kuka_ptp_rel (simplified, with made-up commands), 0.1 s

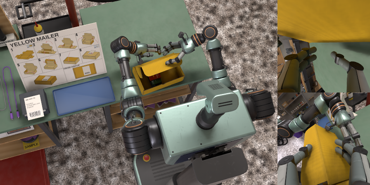R joints 18 1 97 68 -106 49, 476 -33 1021, -10 89 -45, 89 -12 -44, 60, tips 0 -39 145, 12 37 147, -12 38 147. L joints 30 -8 66 43 -95 -92, 561 -6 912, -5 -76 -64, 15 63 -76, 37, tips 0 27 145, 12 -27 146, -12 -27 146. Torso joints 769. Base. Camera -186 351 2583, 31 -12 -94, -27 -96 4

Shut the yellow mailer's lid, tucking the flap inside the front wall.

R: PTP_REL {A1 -0.80, A2 -0.15, A3 0.94, A4 -0.47, A5 -0.03, A6 -2.58}
R: GRIP(59.0)
